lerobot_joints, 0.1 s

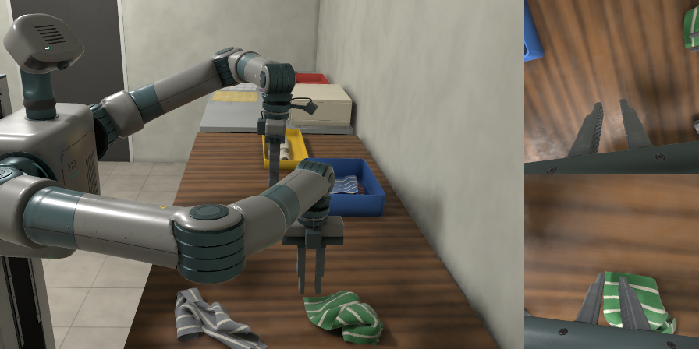R joints 94 25 -94 91 -88 87 -27, 654 -100 37, 3 0 -100, 100 3 3, 24. L joints 112 33 -95 104 -70 93 69, 565 142 192, 0 0 -100, -2 -100 0, 30. Torso joints 568. Base. Camera 567 -1032 676, -3 93 -37, 100 4 2
{"right_j1.pos": 94.0, "right_j2.pos": 25.1, "right_j3.pos": -93.9, "right_j4.pos": 90.5, "right_j5.pos": -88.1, "right_j6.pos": 87.0, "right_j7.pos": -26.7, "right_grip.pos": 19, "left_j1.pos": 112.4, "left_j2.pos": 33.3, "left_j3.pos": -94.8, "left_j4.pos": 103.8, "left_j5.pos": -70.1, "left_j6.pos": 93.0, "left_j7.pos": 69.3, "left_grip.pos": 23, "t1.pos": 568.4, "forward.pos": 0.0, "left.pos": 0.0, "turn_left.pos": 0.0}

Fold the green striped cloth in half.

{"right_j1.pos": 92.7, "right_j2.pos": 25.2, "right_j3.pos": -94.4, "right_j4.pos": 90.8, "right_j5.pos": -89.2, "right_j6.pos": 85.9, "right_j7.pos": -26.4, "right_grip.pos": 19, "left_j1.pos": 112.4, "left_j2.pos": 33.3, "left_j3.pos": -94.8, "left_j4.pos": 103.8, "left_j5.pos": -70.1, "left_j6.pos": 93.0, "left_j7.pos": 69.3, "left_grip.pos": 23, "t1.pos": 568.4, "forward.pos": 0.0, "left.pos": -0.1, "turn_left.pos": 0.0}
